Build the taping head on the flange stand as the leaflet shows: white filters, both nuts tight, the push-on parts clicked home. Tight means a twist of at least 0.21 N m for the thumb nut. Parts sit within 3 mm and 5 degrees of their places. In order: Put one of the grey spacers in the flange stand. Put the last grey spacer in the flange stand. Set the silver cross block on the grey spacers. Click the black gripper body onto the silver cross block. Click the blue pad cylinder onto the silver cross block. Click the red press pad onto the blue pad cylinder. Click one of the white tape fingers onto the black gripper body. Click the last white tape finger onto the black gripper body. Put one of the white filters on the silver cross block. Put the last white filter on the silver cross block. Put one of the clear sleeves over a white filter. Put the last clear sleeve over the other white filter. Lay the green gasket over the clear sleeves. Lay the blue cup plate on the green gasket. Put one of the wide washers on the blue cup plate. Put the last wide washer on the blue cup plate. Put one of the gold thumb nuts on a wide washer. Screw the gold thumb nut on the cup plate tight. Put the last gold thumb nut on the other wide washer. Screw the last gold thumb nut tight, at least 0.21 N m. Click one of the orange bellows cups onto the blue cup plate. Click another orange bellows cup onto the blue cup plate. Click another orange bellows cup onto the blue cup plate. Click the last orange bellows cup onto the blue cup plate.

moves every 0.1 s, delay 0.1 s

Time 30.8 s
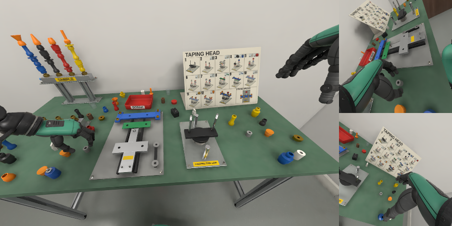C541 R580532311500600500504500600096t515488623i521606624m504606625r487607622l472604602e629530235 L419591312500600500417500445042t515482624i524425625m506424625r490460566l478461560e379532220 E512531

L498511507
L498515506
L499514503
L500508501
hold
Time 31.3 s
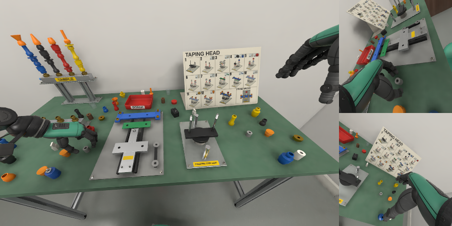C541 R580532311500600500504500600096t515488623i521606624m504606625r487607622l472604602e629530234 L418597314500600500417500445042t515482624i524425625m506424625r490460566l478461560e379533223 E512531

hold
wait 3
L499500500t500495500i500506500m500506500
L499501500t500489500i500511500m500511500
Lt500488500i500512500m500512500
Lt500490500i500506500m500507500
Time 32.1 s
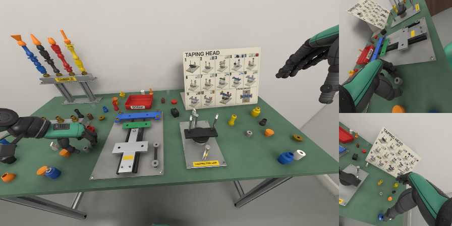C541 R580532311500600500504500600096t515488623i521606624m504606625r487607622l472604602e629530235 L418597314500600500417500445024t515473624i524434626m506434625r490460566l478461560e379533223 E512531

Lt500497500i500506500m500505500
Lt500498500m500503500
Lt500501500i500501500m500501500
Lt500496499i500502499m500502499r500500499l501500499
Lt501492498i499504498m500503498r500500497l501500497
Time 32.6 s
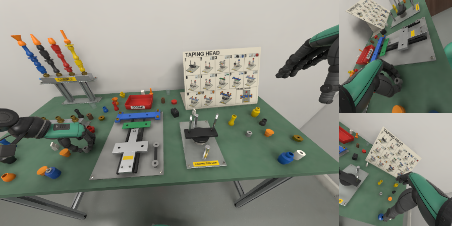C541 R580532311500600500504500600096t515488623i521606624m504606625r487607622l472604602e629530235 L418597314500600500417500445016t515470624i524438626m506439625r490460566l478461560e379533223 E512531

Lt500495499i500503499m500503499
Lr500500497
Lt500496499i499504499r500500497l500500498
Lt501494499l500500498
Lm500502499r500500497l500500498
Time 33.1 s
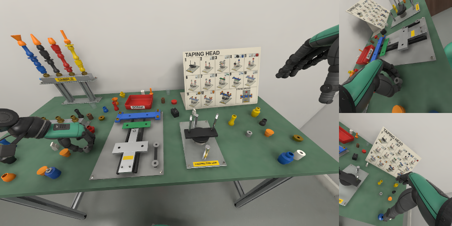C541 R580532311500600500504500600096t515488623i521606624m504606625r487607622l472604602e629530235 L418597314500600500417500445013t515468624i524439625m506441625r490460562l479461556e379533223 E512531

L501498500t501493498i499504499r500500497l501499498
L503489500i500505499m500503499l501499498
L508479501500499500500r500499498l500499498
L523473502500496500500
L538473503500494500500e499500507
